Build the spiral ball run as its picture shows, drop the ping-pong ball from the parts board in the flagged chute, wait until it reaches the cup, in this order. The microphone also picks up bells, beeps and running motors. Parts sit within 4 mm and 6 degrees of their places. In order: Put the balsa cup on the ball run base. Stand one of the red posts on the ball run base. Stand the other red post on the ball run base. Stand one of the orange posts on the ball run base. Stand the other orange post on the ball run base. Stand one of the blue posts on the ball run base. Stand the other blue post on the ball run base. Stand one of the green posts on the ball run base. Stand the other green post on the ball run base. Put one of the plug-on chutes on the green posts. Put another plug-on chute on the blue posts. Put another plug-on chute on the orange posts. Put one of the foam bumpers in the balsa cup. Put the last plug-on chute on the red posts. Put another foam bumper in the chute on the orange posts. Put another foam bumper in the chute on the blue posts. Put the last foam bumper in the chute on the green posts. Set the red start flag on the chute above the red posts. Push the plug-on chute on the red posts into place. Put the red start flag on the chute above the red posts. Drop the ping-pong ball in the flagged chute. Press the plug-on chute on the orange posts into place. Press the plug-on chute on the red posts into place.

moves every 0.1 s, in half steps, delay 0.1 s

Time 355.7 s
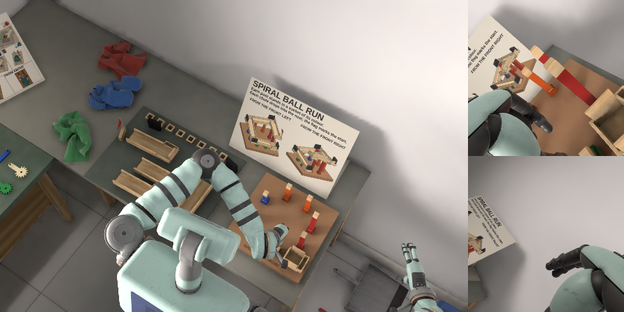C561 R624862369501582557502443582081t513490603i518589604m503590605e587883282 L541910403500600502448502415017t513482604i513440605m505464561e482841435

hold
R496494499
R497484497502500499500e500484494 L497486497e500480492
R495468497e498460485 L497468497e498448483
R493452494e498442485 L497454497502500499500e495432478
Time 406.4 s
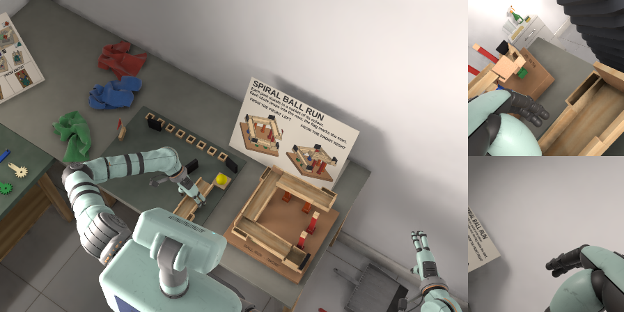C561 R624840369501582558501442582081t513490603i518589604m503590605e586853276 L467928446500600500415500553062t513498604i518424605m503424605e387861431

L498518499t500494500i500506500m500505500
L498512499t500494500i500506500m500505500
L498504499t500495500i500506500m500505500
Lt500500501i500501500m500505500
Lt500496500i500502500m500501500
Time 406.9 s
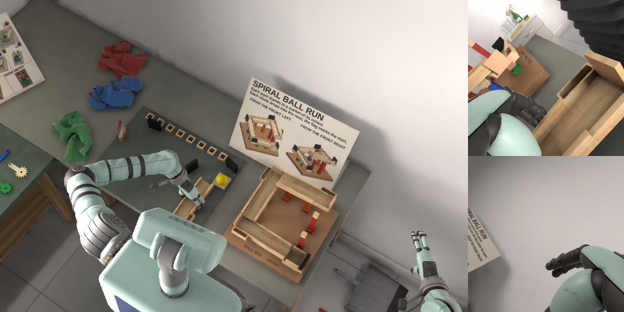C561 R624840369501582558501442582081t513490603i518589604m503590605e586853276 L467931446500600500415500553053t513495604i518429605m503429605e388863431

Lt500490500i500506500m500502500
Lt501483499i500509500m500503500
L500494500t501483499i500510500m500504500
L503466497i499511499m500505499
L508434494
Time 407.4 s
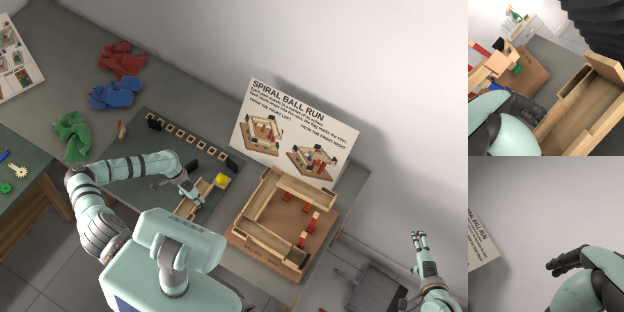C561 R624840369501582558501442582081t513490603i518589604m503590605e586853276 L468928446500600500415500553052t513493605i518429605m503429605e387861431

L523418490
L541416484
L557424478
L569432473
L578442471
